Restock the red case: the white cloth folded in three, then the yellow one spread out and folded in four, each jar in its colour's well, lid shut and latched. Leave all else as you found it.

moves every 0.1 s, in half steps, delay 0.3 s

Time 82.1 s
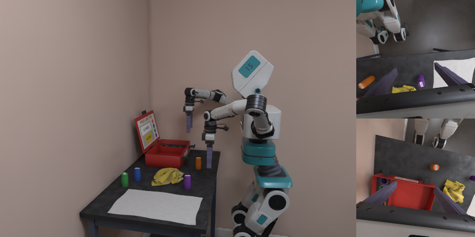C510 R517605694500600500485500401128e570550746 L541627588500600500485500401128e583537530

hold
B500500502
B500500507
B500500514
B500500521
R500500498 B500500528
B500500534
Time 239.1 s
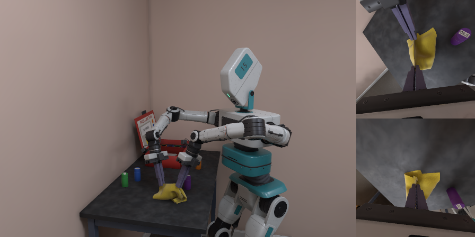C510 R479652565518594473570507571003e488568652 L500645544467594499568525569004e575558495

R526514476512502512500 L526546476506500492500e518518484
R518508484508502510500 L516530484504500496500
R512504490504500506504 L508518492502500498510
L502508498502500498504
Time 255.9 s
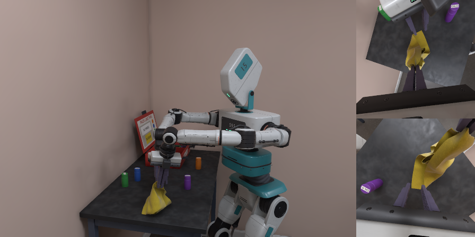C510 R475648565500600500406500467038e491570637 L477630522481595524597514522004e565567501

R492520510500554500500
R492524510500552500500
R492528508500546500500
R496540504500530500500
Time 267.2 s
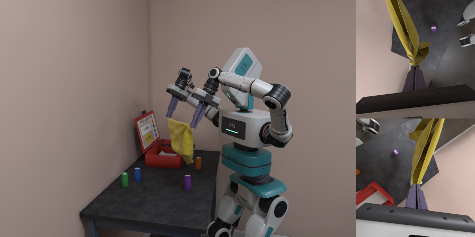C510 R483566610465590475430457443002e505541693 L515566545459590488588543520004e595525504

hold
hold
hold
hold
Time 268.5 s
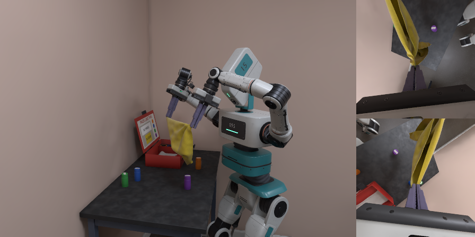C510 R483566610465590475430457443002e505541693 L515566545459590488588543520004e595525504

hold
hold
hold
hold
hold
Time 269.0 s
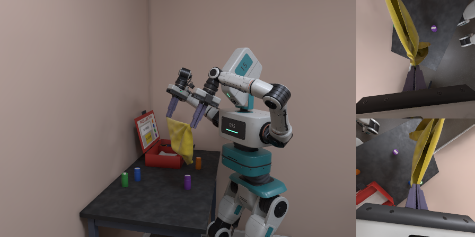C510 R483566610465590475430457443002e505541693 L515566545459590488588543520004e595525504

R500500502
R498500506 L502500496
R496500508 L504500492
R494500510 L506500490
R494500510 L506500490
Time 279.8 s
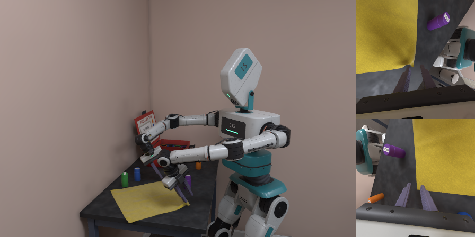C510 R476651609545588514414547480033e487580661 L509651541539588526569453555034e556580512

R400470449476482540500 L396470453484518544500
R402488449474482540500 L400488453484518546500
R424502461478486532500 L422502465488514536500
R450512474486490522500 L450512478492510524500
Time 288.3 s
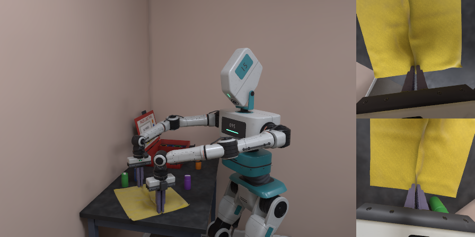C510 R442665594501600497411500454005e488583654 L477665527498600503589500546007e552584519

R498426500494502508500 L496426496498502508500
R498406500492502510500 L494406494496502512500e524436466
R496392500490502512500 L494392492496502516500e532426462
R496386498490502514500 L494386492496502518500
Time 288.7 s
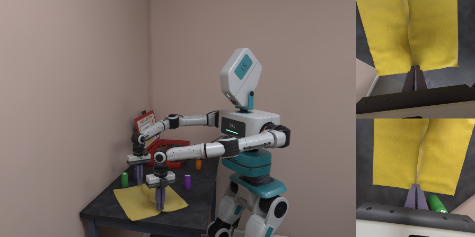C510 R442658594499600495411497454003e487579658 L477658526496600502589503546006e554578515

R494388494490504514500 L488390488494504516500
R492396490492506516500 L480396484494506516500
R488406484492508516500 L466406478494510516500
R484416478492510516500 L454414470494512518500
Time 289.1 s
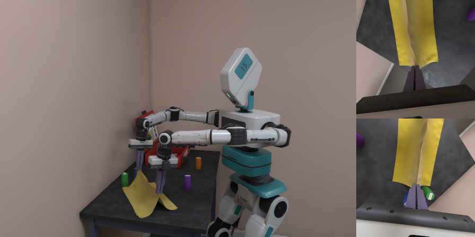C510 R441634594489599487411484457003e488568667 L475634525483598499588516544002e560563509

R482424474492512516500 L448426468494514518500
R482432474494514516500 L448434468492512516500
R488450480496510512500 L460450476494510512500
R492468488496506508500 L474466486496506510500
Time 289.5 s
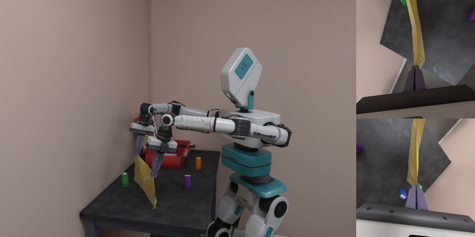C510 R438613590476595483411471464003e490560667 L467613519470595496589529536002e560557511

R496486494 L486484492
hold
hold
hold
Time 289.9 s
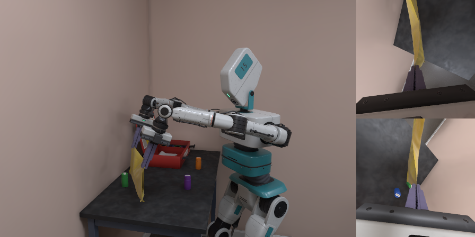C510 R436604586467593482412463471003e490557665 L459604515462593495588537529002e558555515

R500500500
hold
L500500500
hold
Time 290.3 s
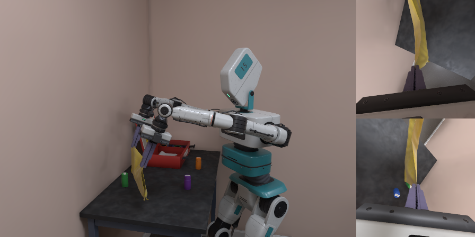C510 R436603586467593481412463471003e490557664 L459603515462592495588537529002e558555515

hold
hold
R500518500500502502500 L500516500
R502538500 L500538500498502502500
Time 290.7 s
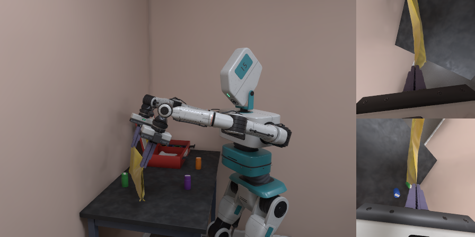C510 R436603586467593481412463471003e490557664 L459603515462592495588537529002e558555515

R504562502500500504500 L504564502498502504500
R514578506 L514578504
R534576512498500500500e498524534 L534576510
R552566518500500496500 L552566518502500496500
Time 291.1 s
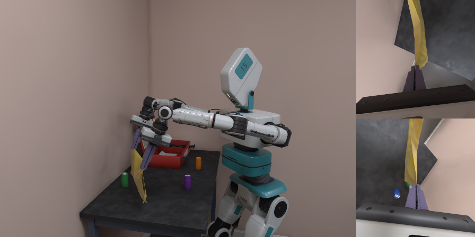C510 R436609586466592482412462472003e490560666 L459609515461592495588539528002e560558511

R566556521502500492500 L566556521504500492500
R570552523504500488500 L570552523504500488500
R566552521504500488500 L568554523504500488500
R562556521504500486500 L564556521504500486500e520508480
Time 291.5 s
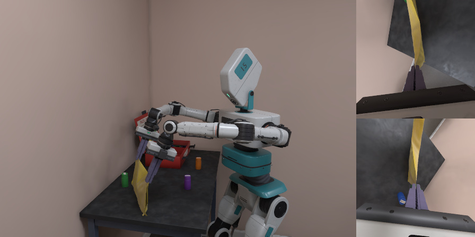C510 R445625589466592482412462472003e490565674 L468625518462592495588538529002e567562501

R560558519504500486500 L560558519506500486500e512510486
R560560519504500486500 L558558519506500486500
R558560517506500486500 L558560517504500486500
R558558517506500486500 L558558517504500486500
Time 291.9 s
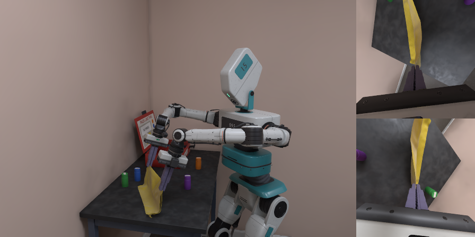C510 R459637594475595484409471471003e490569678 L482637522470595498591529530002e572564496

R558558519504500486500 L558560519506500486500
R558558519504500486500e500518506 L558558519506500486500
R554554517504500486500e500516502 L554554517504500486500
R548546516504500488500e500518500 L548546516504500488500
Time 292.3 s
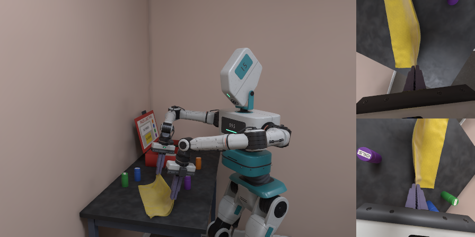C510 R472650598484598488406481470003e490574680 L495650526480598501593519531002e575569492

R534532512502498490500e500516504 L536532512504500490500
R522514506502500494510e500506502 L520514508502500494510
R512506504502500496505 L510506504500500496505
R506502502500500498513 L506504502500500498514
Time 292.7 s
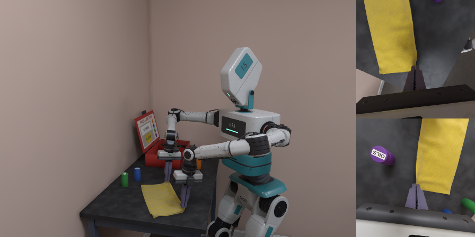C510 R483661601494599491405491469003e490577681 L506661530489599504595509531002e576572491

R504500502 L506500502
R508498504500500500511 L508498502500500500519
R512494504 L512492502
R512486504500500500515 L514486504
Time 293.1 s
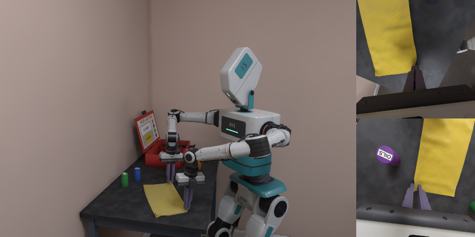C510 R486662602496600491405493469013e490578681 L509662531491599505595507531005e576572491

R510472504 L512472504
R510462504 L508462504
R508464502 L506464502
R502472500 L506472502500500498504
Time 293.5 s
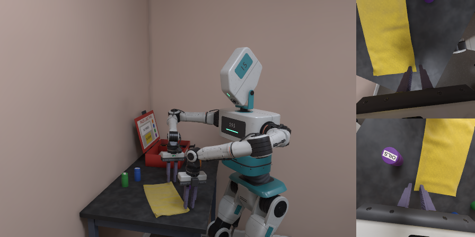C510 R488660603496600491405493469026e491577683 L511660532491599504595507531024e578570490

R488480492502508498500 L506480506502492500500
R472486482502518498504 L510486512502482500507
R454484466502532496500 L516484522502468500500
R436478455502546494507e487488442 L520478534504456500504
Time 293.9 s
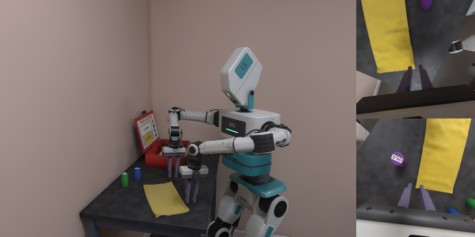C510 R489653603496600491405493470026e491574683 L513653532491599504594507532024e580567489

R427472441502556494500e487482428 L520472542506446500500e500476506
R429468433502560494504 L516470548508440500504e492474512
R433466425502564496500 L507468556508436502500e482472520
R441470421502566498504 L497468560506434502504
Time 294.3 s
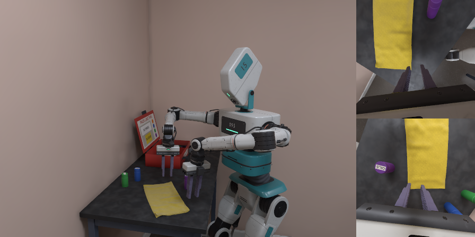C510 R477649595498600494400498498033e488572671 L516649538489599504582506557034e580564489

R455476418502566502500 L481476560506432504500
R467486418502568504504 L467486562506432504504
R485500420502570504500 L449498558506432504500
R499514426500568504504 L436510553504432506503
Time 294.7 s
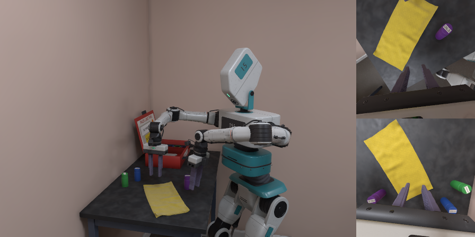C510 R464641578499600496411501545041e488570649 L517642550486599503545504589042e574558495

R509520438496562506500 L430518541504436506500
R514522452496556506500 L432520531502444506500e453506562
R510522470496540504500 L450522518502460506500
R508522484498522502500 L470522508500476504500
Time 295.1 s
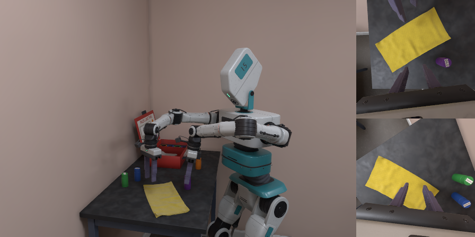C510 R462642562497600499445499584049e493571631 L505642563482598498496502600049e561558509

R504518492498510502500 L486518500500490502500
R500512498 L496510500500498502500
L500504500
R500502500 L500502500
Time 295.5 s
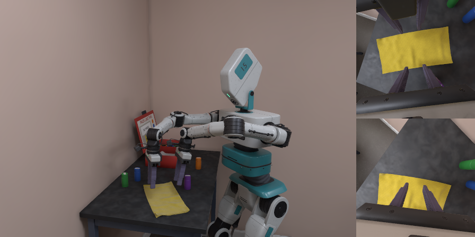C510 R464647556494600498469500595049e495573627 L496647566481598493469501595049e556560517

hold
hold
R504510502500488500500 L500510500
R506522504500474500503 L500522500500500500503
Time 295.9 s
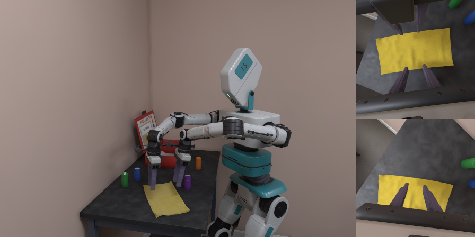C510 R464648556493600498469500595049e495574627 L495648566480598493469500595049e556560516

R506534506500460500500 L500534502500502500500
R508544506500454500500 L500542502
R506552506500464500500 L500550502
R504554504500480500500 L500552500
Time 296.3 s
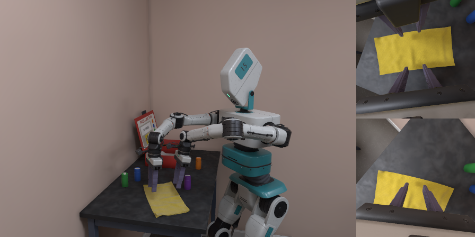C510 R465652556494600497452500588049e494576629 L495652566480598493470500595049e555562517

R500542500500492500500 L500542500
R500528500 L500526500
R502516500 L500516500
R500510500500500500487 L498510500500502500490
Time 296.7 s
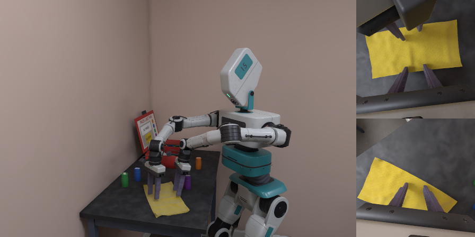C510 R465663557495600496437500578052e493581630 L495662566480598494470500595052e554568517

R500508500 L498506500500502500490
R500508500500500498490 L498506500500500500490
R500508500500500498490
R500508500500500500490 L500506500
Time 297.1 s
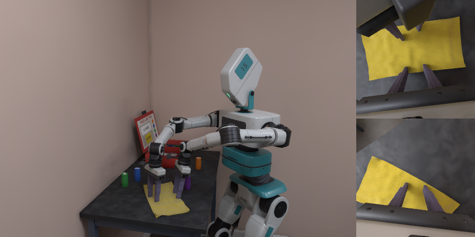C510 R466664557494600496437500578053e494582629 L495664567480598494471500596052e553569518

R502508500500502500490 L502506498500500500490
R500508502500502500490 L502506498500500500490
R500508502500500498490 L502506498500500498490
R500508502500500498490 L502506500500500498490
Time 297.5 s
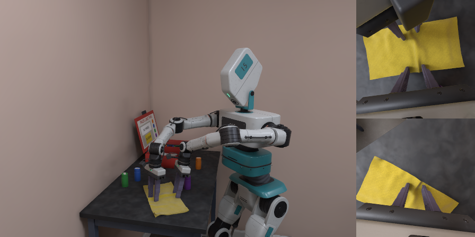C510 R466664557494600496437500578032e494582629 L495664567480598494471500596033e553569518

R500508502500500500490 L502506500500500500490
R498508502500500500490 L502506500500500500490
R500508500500500500490 L502506498500500498493
R500508500500502500490 L502506498500500498493
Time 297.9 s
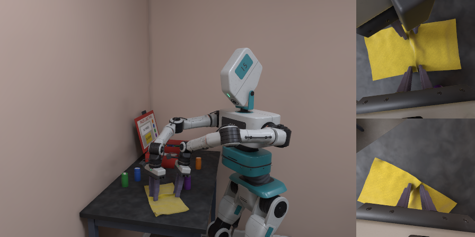C510 R466664557494600496437500577022e493582629 L495664567479598494471500596014e553569518

R500508500500502500493
R498508500500500498494
hold
hold
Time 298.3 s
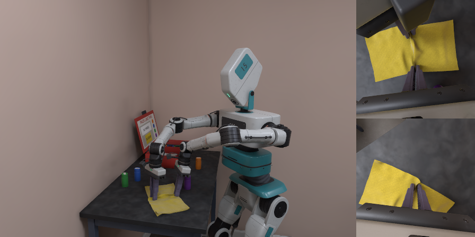C510 R466664557494600496437500578007e494582629 L495664567479598494471500596005e553569518

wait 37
R498508502
R498504502 L502502498
R498498502 L502496498
R498490500 L502488500
R498482500 L502480502
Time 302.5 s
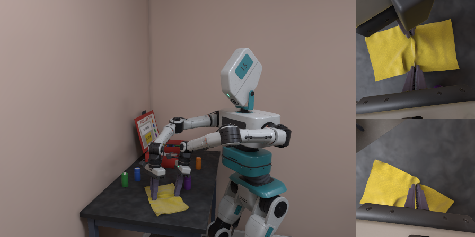C510 R466664557495600496437500577005e494582629 L495664567479598494471500596005e553569517

R498480500500500502495 L502480500
R498484500 L502486500
L500492500
R498496500 L500496500
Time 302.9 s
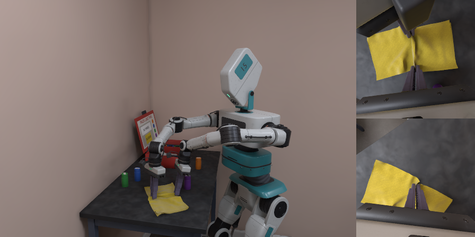C510 R466662557495600496437500578004e493581630 L495661567480598494471500596005e554567517

hold
hold
hold
hold
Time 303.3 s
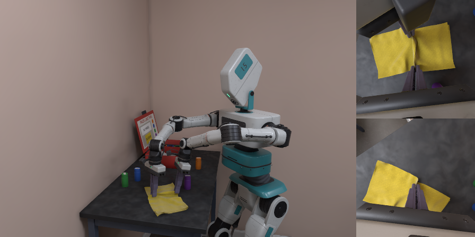C510 R466660557495600496437500578003e493580630 L495660566480598494471500596005e554567517

hold
hold
R500500500500500500510
R500500500500500500506
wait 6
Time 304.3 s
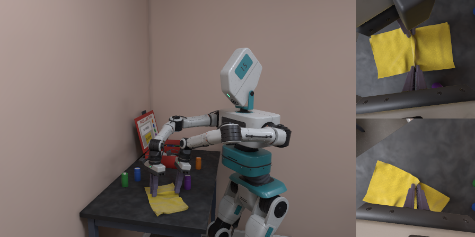C510 R466660557495600496437500578007e493580630 L495660566480598494471500596005e554567517

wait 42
R500502500500502500513
R500504500500504500500
R500504500500508500521
R500502500500514500500
R500504500500518500505
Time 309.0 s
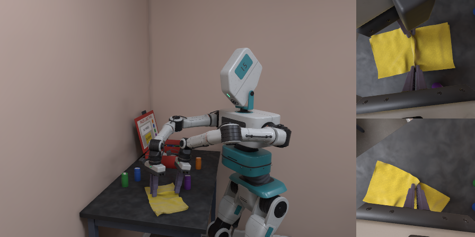C510 R466660557495600496438500578008e493580630 L495660566480598494471500596005e554567517

R500506500500520500500
R500510500500514500500
R500516500500508500500
R500516500
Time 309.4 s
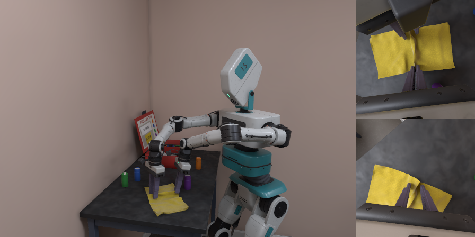C510 R466661557494600497449500586033e493580629 L495660566480598494471500596005e554567517

R500514500
R498508500500500500490
R498504500500500500490
R498504500500500500490 L500500500
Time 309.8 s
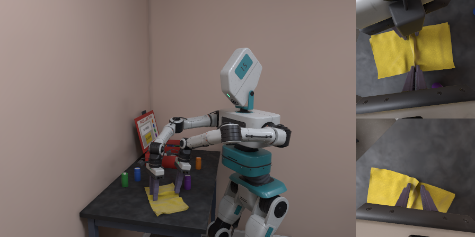C510 R466664557494600497452500588033e494582629 L495660566480598494471500596005e554567517

R500504500
hold
R502504502500500500490
R502504502500500500490
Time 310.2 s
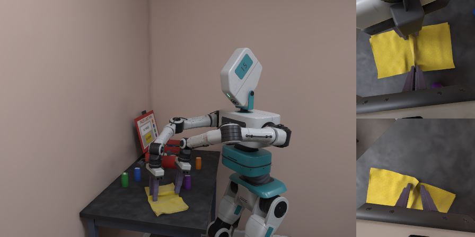C510 R465664557494600497452500588023e494582629 L495660567480598494471500596005e554567517

R500504500500500500490
hold
R502504500500500500493
R502504500500500500493
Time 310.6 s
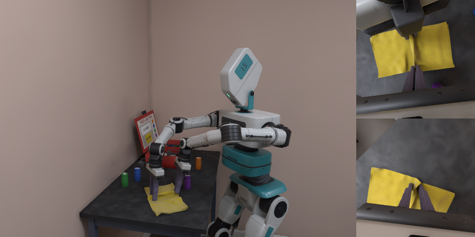C510 R465664557494600497452500588015e494582629 L495659567480598494471500596005e554567517

R500506502500500498495
R500504502500498498495
R500500502
R500498500500500500500
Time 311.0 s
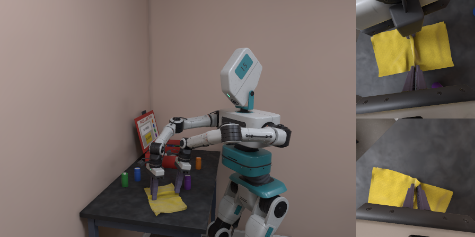C510 R466664557494600497452500588009e494582629 L496659567480598494471500596005e554567517

R500496500
R502494500
R500494500
R500496500500500500490
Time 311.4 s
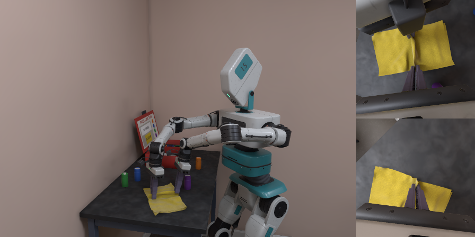C510 R466663557494600497451500587005e494581629 L495660566480598494471500596005e554567517

hold
hold
hold
hold
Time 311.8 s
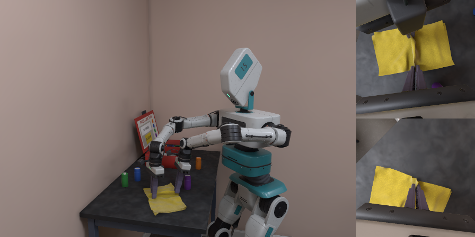C510 R466662557494600497451500587004e493581629 L495659566480598494471500596005e554567517

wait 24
R500492500500502500500 L500492500
R500482500500506500500 L500482500
R500468500500510500500 L500468500
R500456500500512500500 L500458500
R500452500500514500500 L500454500
R500454500500512500500 L500454500
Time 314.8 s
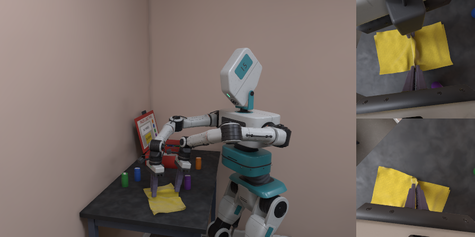C510 R466658557494600497455500589004e493579630 L495656567480598494471500596005e555565516

R500464500500508498500e502474496 L500464498
R500474500500506498500e502480496 L500474500
R500484500 L500486500
R500492500 L498494500
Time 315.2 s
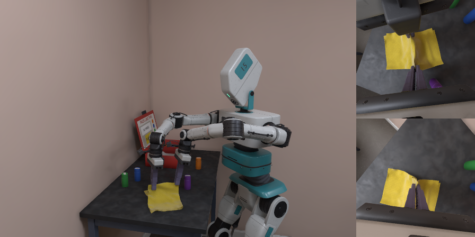C510 R466649557494600497463501593004e493573630 L495646566480598494471500596005e556560516

hold
R500500500 L500498500
hold
hold
